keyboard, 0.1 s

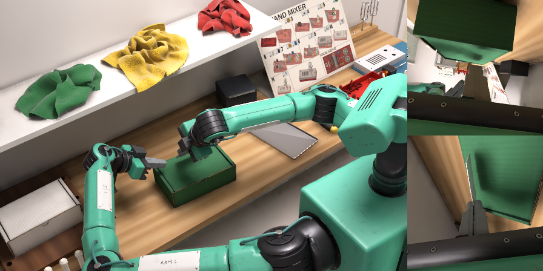R -132 1071 1153, -46 80 40, 40 58 -71, 0. L -198 1101 1137, 74 53 42, -49 0 87, 0. Base. Camera 1211, -4 66 75, 100 6 0

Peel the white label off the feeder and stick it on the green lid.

R> d2 r1
